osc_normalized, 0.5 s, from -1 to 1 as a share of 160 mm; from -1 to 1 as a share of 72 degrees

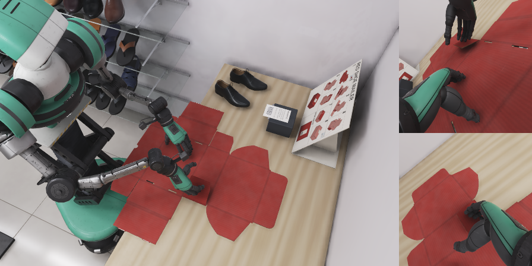R 629 16 854, 25 75 -62, 59 -62 -51, 76, tips 15 1 124, 21 93 126, 4 92 125, -12 94 121, -28 94 107. L 475 129 795, 2 -1 -100, -94 34 -2, 96, tips 16 9 124, 21 -103 125, 3 -104 124, -13 -107 121, -28 -103 103. Base. Camera 877 -553 1952, -24 56 -80, 92 40 1

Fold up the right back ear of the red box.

[-0.005, 0.053, -0.067, -0.052, -0.008, 0.021, -0.59, 0.000, 0.000, 0.000, 0.000, 0.000, 0.000, 0.001, 0.007, -0.001, -0.005, -0.006, -0.002, 0.000, 0.000, 0.000, 0.000, 0.000, 0.000, 0.000, 0.000, 0.000, -1.00, -0.001, 0.018, -0.007, 0.000, -0.007, -0.004, -0.001, -0.006, -0.003, 0.000, 0.000, 0.000, 0.000, 0.000, 0.000, 0.000, 0.000, 0.000]
